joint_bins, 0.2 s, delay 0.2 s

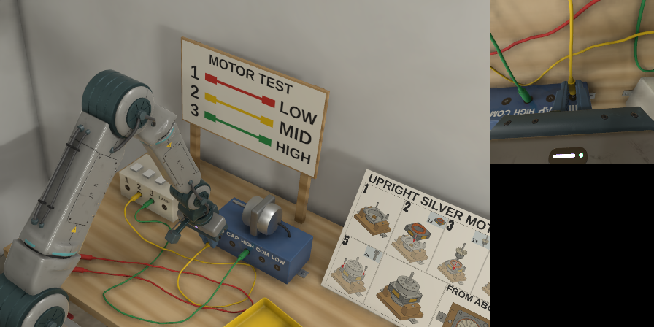R joints 2 35 -1 120 11 5 -13, 566 -21 829, 34 -1 -94, 1 100 0, 12. Torso joints 498. Base. Camera -341 -670 1901, 68 42 -60, 56 -83 5

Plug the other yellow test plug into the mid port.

128 130 128 124 128 130 128 0 128 128 128 128
